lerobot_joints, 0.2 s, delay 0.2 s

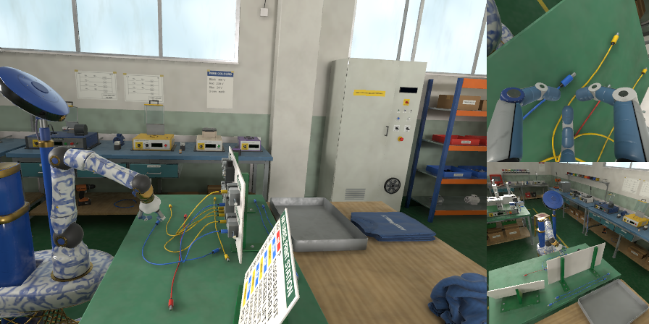R joints 7 -4 -4 116 37 73 -44, 406 77 55, 10 57 -82, 92 25 29, 26, tips 0 -21 133, 18 11 132, -18 10 133. Torso joints 297. Base. Camera 627 -1219 647, 13 96 -24, 99 -12 4
{"j1.pos": 7.1, "j2.pos": -4.1, "j3.pos": -4.2, "j4.pos": 115.7, "j5.pos": 36.6, "j6.pos": 72.8, "j7.pos": -43.6, "grip.pos": 18, "thumb_x.pos": 0.0, "thumb_y.pos": -20.8, "thumb_z.pos": 132.8, "index_x.pos": 18.3, "index_y.pos": 10.9, "index_z.pos": 132.2, "middle_x.pos": -18.3, "middle_y.pos": 10.5, "middle_z.pos": 132.9, "t1.pos": 297.4, "forward.pos": 0.0, "left.pos": 0.0, "turn_left.pos": 0.0}

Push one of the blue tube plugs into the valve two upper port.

{"j1.pos": 6.4, "j2.pos": -3.0, "j3.pos": -3.5, "j4.pos": 119.0, "j5.pos": 37.6, "j6.pos": 68.4, "j7.pos": -45.3, "grip.pos": 18, "thumb_x.pos": 0.0, "thumb_y.pos": -21.4, "thumb_z.pos": 132.7, "index_x.pos": 18.4, "index_y.pos": 11.0, "index_z.pos": 132.1, "middle_x.pos": -18.3, "middle_y.pos": 10.4, "middle_z.pos": 133.0, "t1.pos": 297.4, "forward.pos": 0.0, "left.pos": 0.0, "turn_left.pos": 0.0}
